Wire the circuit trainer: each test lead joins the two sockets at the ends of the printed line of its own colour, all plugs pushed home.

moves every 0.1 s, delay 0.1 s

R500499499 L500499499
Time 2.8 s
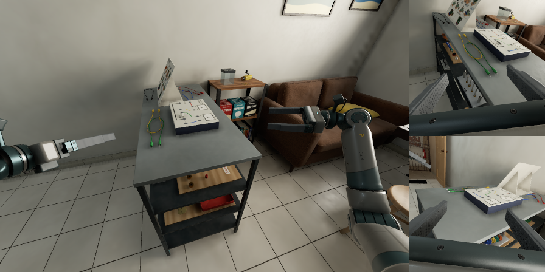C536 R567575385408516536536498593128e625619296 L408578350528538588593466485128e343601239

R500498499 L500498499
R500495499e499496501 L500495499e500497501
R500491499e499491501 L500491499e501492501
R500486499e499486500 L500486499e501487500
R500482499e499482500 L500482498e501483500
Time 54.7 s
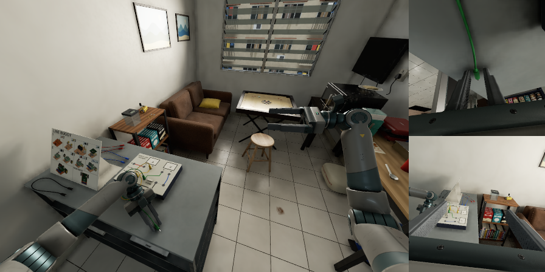C536 R567575384408516536536498593128e625619296 L443691327544581462566500575027e379630274

hold
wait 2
L500491499
L500479499
L500463500504501500500
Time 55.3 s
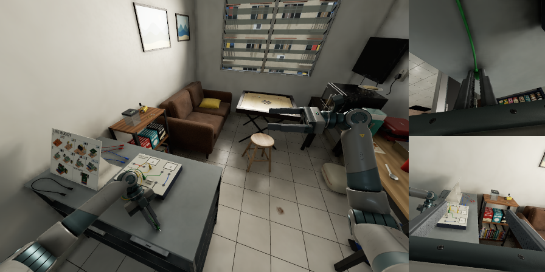C536 R567575384408516536536498593128e625619295 L443690326544581462566500575011e379630274

L500453499509502500500
L499447499515504500500
L499445500519505500500
L498445504522506501500e481484494
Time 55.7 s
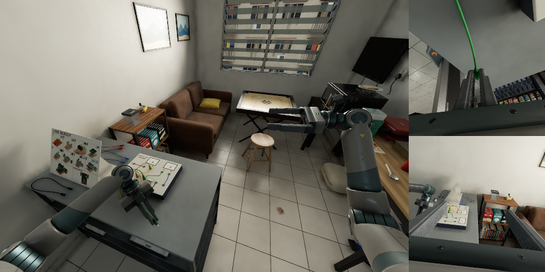C536 R567575384408516536536498593128e625619295 L444676327543585469567493574011e373626273

L498446509522506502500
L498450518522507503500
L496455527522507504500
L495464536522507504500
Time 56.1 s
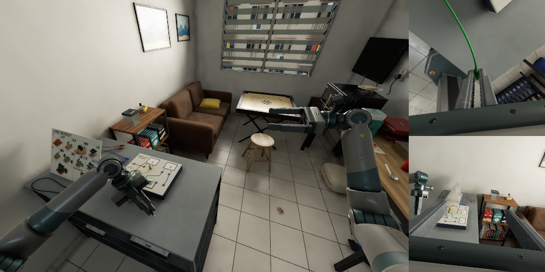C536 R567575384408516536536498593128e625620296 L443657330539592490573476564011e367620272

L494472543522507505500
L493482548522507506500
L492490551522507508500
L492495552522506508500
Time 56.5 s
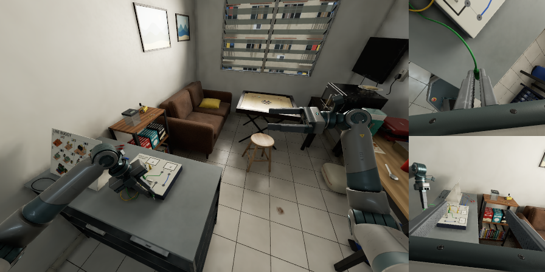C536 R567575384408516536536498593128e625620295 L441647344533594511580466549011e366615277

L492497553522506509500
L493499553522506510500e510503510
L492500553522506511500e511504510
L493501553521506512500e511504510
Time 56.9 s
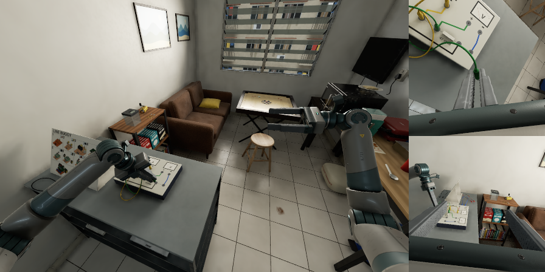C536 R567575384408516536536498593128e625620295 L438646366524590536588464532011e369614282

L492502553521506512500e511504509
L493506552520506513500e512506508
L492513550520505514500e514510505
L493522545520505514500e515515502
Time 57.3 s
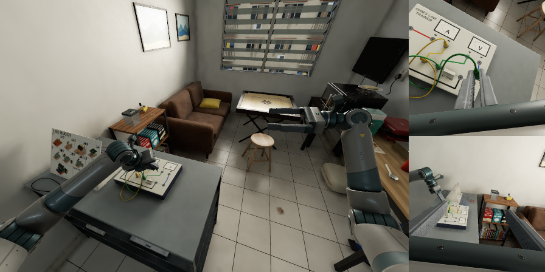C536 R567575384408516536536498593128e625619295 L435647385514582555595472517011e373616285

L494531539520504515500
L496541530519504516500
L497546521518503516500
L498543511516503514500
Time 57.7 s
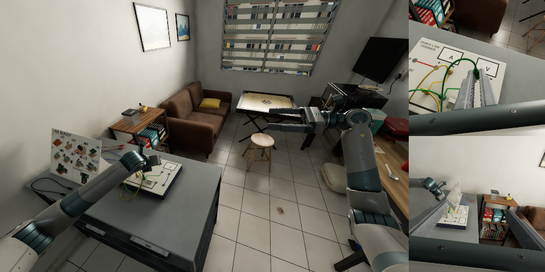C536 R567575384408516536536498593128e625619295 L433658398503569572599488507011e379623283

L499534504512502511500
L500521499508501507500
hold
hold
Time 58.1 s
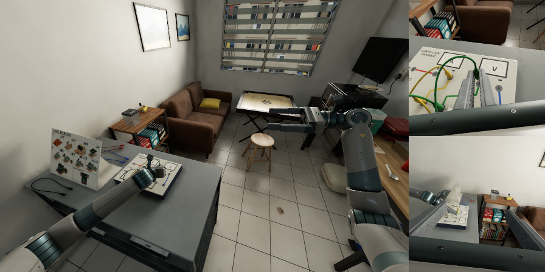C536 R567575384408516536536498593128e625619295 L433669401497559580600499504011e382629280

hold
L499500499
hold
hold
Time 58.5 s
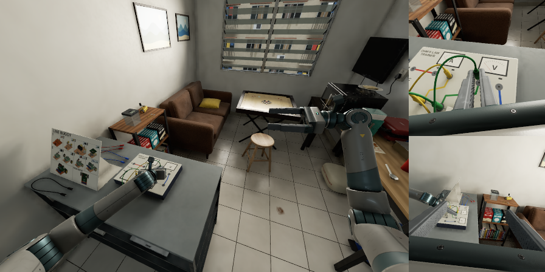C536 R567575384408516536536498593128e625619295 L433670400497558581600500504011e382630279

L500502499499500500500
L500505499
L500507499
L500507499
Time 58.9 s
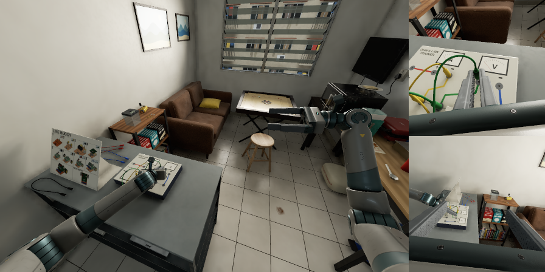C536 R567575384408516536536498593128e625619295 L433671401497559580600500504011e382630279

L500507498
L499507498
hold
L499503499499500499500
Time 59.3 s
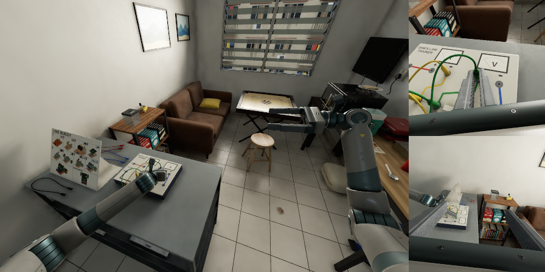C536 R567575384408516536536498593128e625619295 L433673401497559581600500504011e383631279

hold
hold
hold
L499505498
L499508498
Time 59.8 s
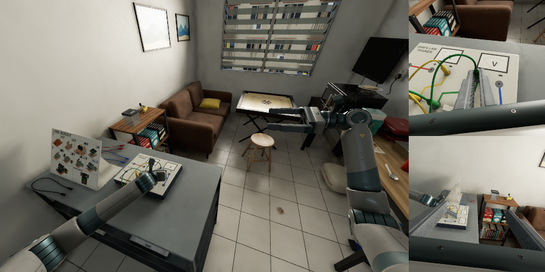C536 R567575384408516536536498593128e624619296 L433674401497559580600499504011e383631279

L499511497
L499512497
L499514497
L499516497
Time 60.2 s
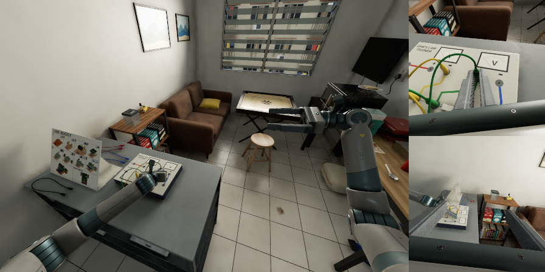C536 R567575384408516536536498593128e624619296 L433675401497558581600499504011e383631279

L499516497
hold
hold
hold
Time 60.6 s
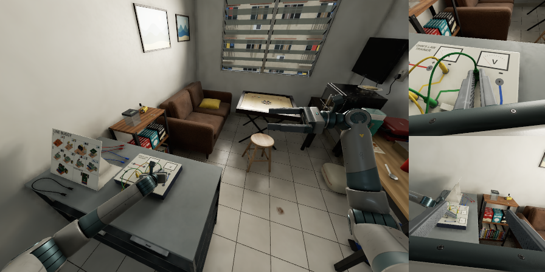C536 R567575385408516536536498593128e624619296 L433676401497557582600499504011e384632278

L499506498498500500500
L499500499499500500513e502502499
L499499499e502502499
L500497500500500499500e502501500
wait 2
